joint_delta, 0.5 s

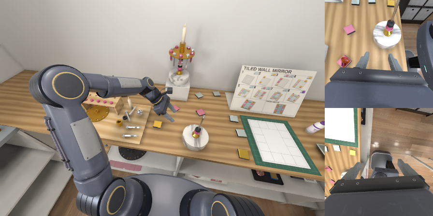R joints -3 -32 -27 88 -35 110 41, 118 -484 1192, 0 0 -100, -98 -21 0, 110. L joints -7 31 7 99 21 52 -96, 449 8 987, -8 -64 -77, -99 11 0, 56. Torso joints 493. Base. Head 8 49. Camera 48 10 1504, 65 9 -75, 14 -99 0

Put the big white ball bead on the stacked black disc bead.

R500500501500500500500500 L637442418574608362478500 B500500500
